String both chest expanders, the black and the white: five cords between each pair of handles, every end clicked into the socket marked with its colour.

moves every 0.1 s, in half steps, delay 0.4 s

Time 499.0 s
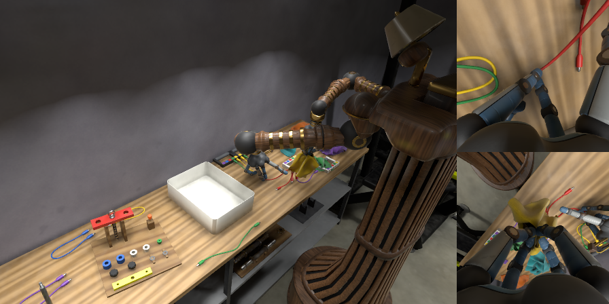C532 R625728625500600500430500572008t500496677i512507679m502523673r488509679e693644702 L566781632530595492592469477163t500649654i505520680m500466632r490505683e529667545

R488498498
hold
hold
R502500502
hold
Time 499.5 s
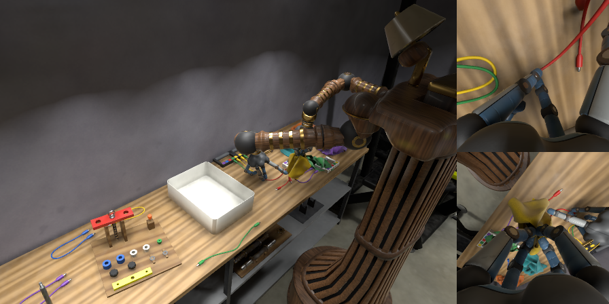C532 R615728623500600500430500572008t500496677i512507679m502523673r488509679e685645699 L566781632530595492592469477163t500649654i505520680m500466632r490505683e529667545

hold
hold
R500500500
hold
hold
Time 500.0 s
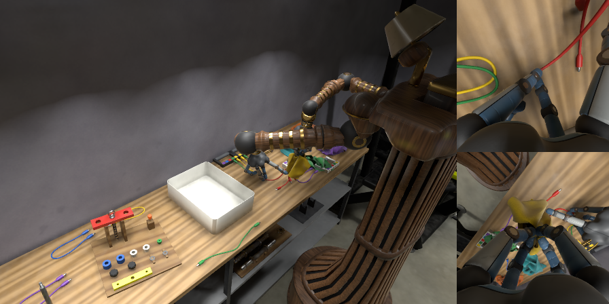C532 R614728623500600500430500572008t500496677i512507679m502523673r488509679e685645699 L566781632530595492592470477163t500649654i505520680m500466632r490505683e529667545

hold
hold
L498498498
L498486498
L496468499500500500500r507501497
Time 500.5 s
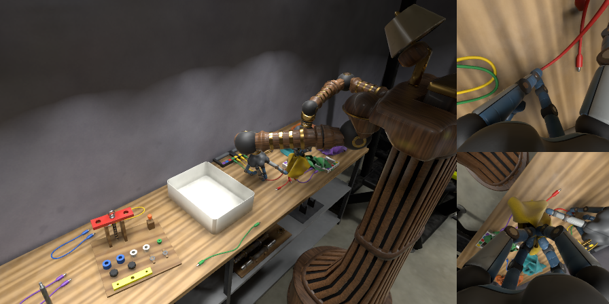C532 R614728623500600500430500572008t500496677i512507679m502523673r488509679e685646699 L566781632530595492592469477163t500649654i505520680m500466632r490505683e529667545

R504496499 L492452501499500494500e495480497
R500488498 L475446508495498482500e498490502
R494478499 L455452513491496469500e506518511
R486466498 L444458518490496459500e512536529
R477458497 L440464519491496455500e517540548
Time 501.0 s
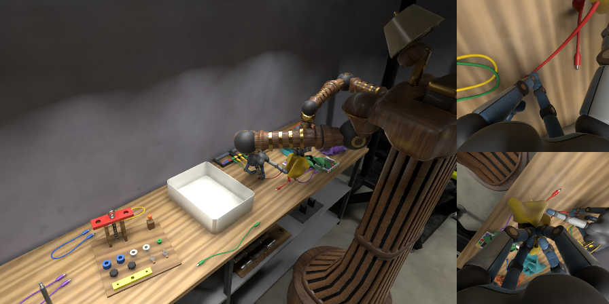C532 R613728624500600500430500572008t500496677i512507679m502523673r488509679e685646699 L565778632529595492593470477163t500649654i504508681m500466632r491499683e528665544

R477456497 L444468518492496459500
R480456499e484474490 L450470518492498463500
R482454499e484474490 L462474514491498469500
R480450499e487476492 L473480508495498477500
R478448499e484474490 L484486504496500486500
